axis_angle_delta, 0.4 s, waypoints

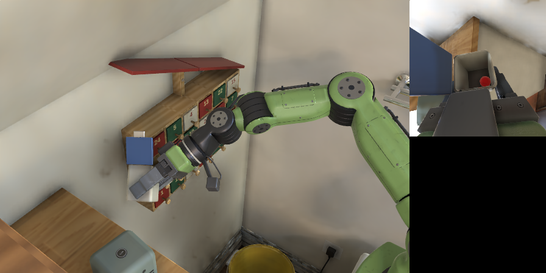R 576 158 1173, 42 75 -51, 25 -63 -73, 60. Camera 101 579 1846, 45 -62 -64, -80 -59 0

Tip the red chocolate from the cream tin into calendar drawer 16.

position: 0.6 -2.3 -0.9; rotation: 0.20 0.56 -0.81 17.3; gripper: 5.0
